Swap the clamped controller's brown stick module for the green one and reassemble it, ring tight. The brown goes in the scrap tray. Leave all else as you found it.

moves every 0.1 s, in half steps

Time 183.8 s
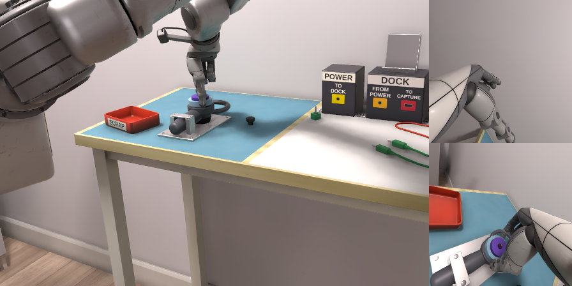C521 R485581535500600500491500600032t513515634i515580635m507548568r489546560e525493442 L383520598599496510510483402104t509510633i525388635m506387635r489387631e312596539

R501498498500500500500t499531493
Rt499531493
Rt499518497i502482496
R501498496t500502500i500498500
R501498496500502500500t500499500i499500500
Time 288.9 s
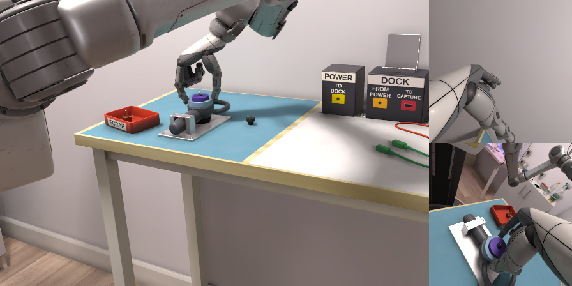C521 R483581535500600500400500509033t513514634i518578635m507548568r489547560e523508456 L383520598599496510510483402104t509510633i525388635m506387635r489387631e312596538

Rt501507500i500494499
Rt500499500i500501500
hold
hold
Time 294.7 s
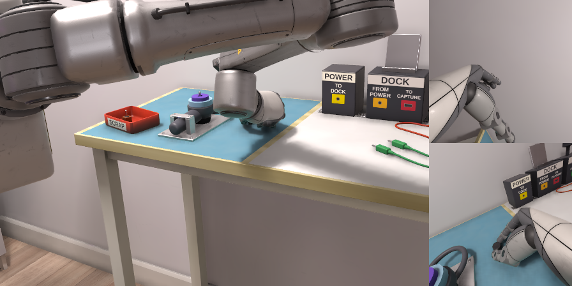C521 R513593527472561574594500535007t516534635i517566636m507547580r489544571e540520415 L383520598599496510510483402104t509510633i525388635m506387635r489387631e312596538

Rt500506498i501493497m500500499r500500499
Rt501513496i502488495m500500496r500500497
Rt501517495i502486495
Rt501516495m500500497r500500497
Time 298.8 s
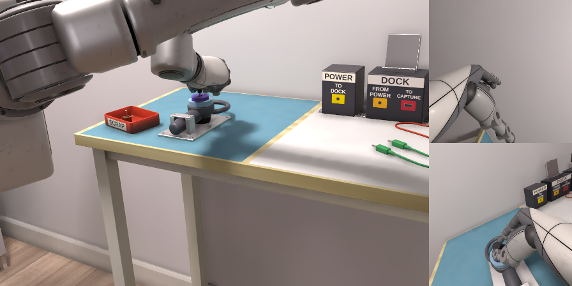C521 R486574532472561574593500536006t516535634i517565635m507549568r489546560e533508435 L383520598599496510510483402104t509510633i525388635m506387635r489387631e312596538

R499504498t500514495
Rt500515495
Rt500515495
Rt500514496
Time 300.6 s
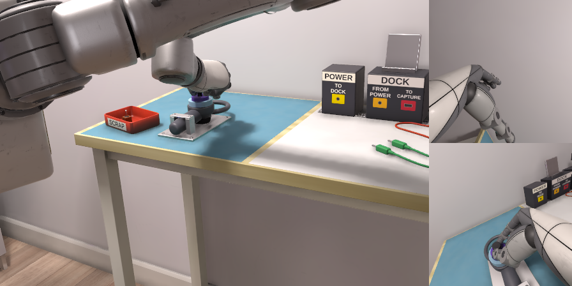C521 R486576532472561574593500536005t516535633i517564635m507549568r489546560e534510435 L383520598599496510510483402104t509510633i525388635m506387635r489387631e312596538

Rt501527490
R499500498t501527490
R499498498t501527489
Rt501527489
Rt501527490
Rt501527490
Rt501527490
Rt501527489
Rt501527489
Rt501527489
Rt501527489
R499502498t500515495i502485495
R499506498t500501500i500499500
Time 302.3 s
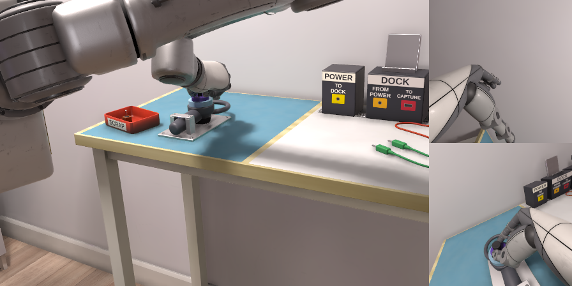C521 R485576533471561574593500536008t516534634i517566635m507549568r489546560e534510435 L383520598599496510510483402104t509510633i525388635m506387635r489387631e312596538

Rt499495500i499504500
R499502498t498491500i499510500m500498504r500498505
R500494494t498485500i500512500m500499504
R500486485t497481501i500511500m500499507r500499507
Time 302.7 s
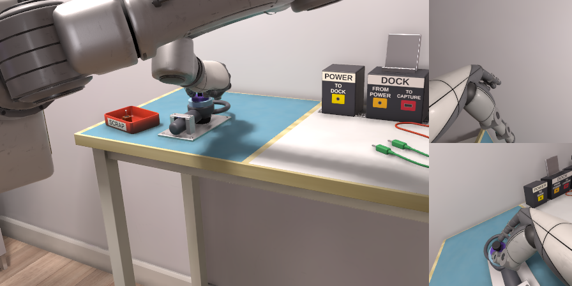C521 R486576532471562573593500536019t515526633i516576635m507547571r489545564e534510435 L383520599599496510510483402104t509510633i525388635m506387635r489387631e312596538

R502474477t498486500i500510500m500499508r500499506
R504468470499502498500t499495500i500507500m500500506r500499505
R505466465m500500504
R502468464i500502500
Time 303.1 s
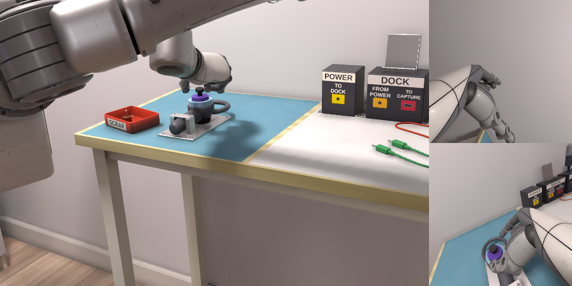C521 R486571528473562573594500535036t513514634i516585635m507547579r489543570e534505430 L383520598599496510510483402104t509510633i525388635m506387635r489387631e312596538

R504462463r500500501
R503458460
R502460462e496460462
R500468471e496468470
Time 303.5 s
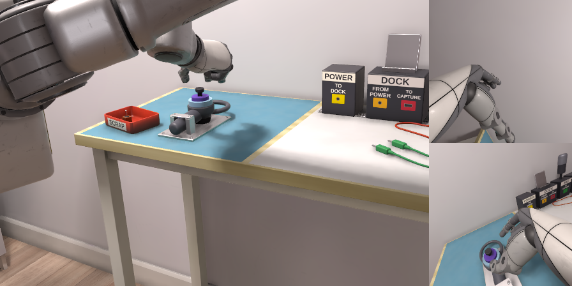C521 R487563519473562574594499535036t513514634i516587635m507547580r489543571e534498421 L383520598599496510509483402104t509510633i525388635m506387635r489387631e312596538

R500480484
R500492492
R501498496
hold
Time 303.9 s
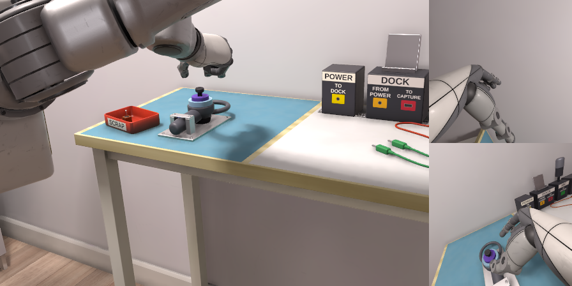C521 R487560518473562573594500535036t513514634i516587635m507547580r489543571e534496419 L383520598599496510510483402104t509510633i525388635m506387635r489387631e312596538

hold
hold
hold
hold
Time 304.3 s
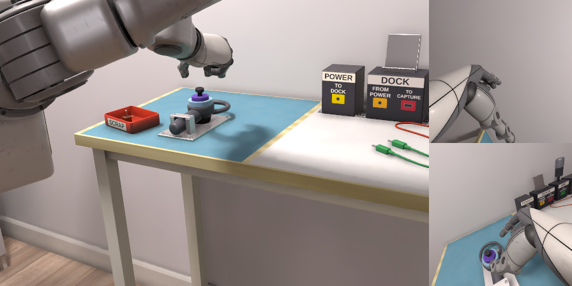C521 R487560517473562573594500535036t513514634i516587635m507547580r489543571e534496419 L383520598599496510510483402104t509510633i525388635m506387635r489387631e312596538

hold
hold
hold
hold
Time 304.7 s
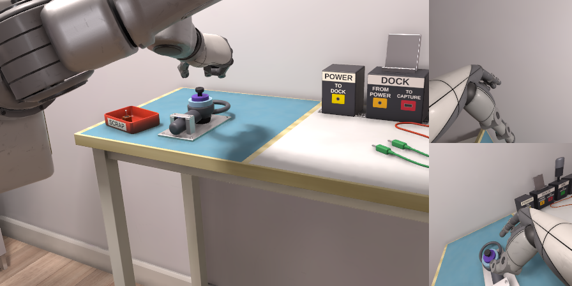C521 R487560517473562573594500535036t513514634i516587635m507547580r489543571e534496419 L383520598599496510510483402104t509510633i525388635m506387635r489387631e312596538

done
